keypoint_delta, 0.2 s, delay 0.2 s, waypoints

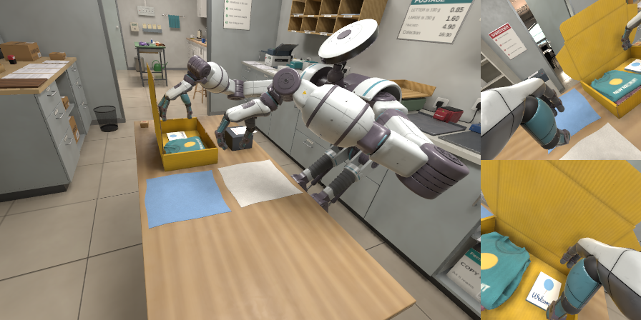R -279 405 1045, -2 100 -1, -92 -2 -39, 99, tips 21 -1 153, 30 118 155, 6 118 154. L 1 347 687, -16 99 3, 95 14 26, 43, tips 21 -26 153, 30 -90 155, 5 -90 155. Base. Camera 525, 4 52 86, 100 -7 0

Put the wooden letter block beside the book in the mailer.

R484493537494499498508500501t501504500i500496500m500495500 L499500500504501500495499497t500499500i500499500m500501500 B500500500
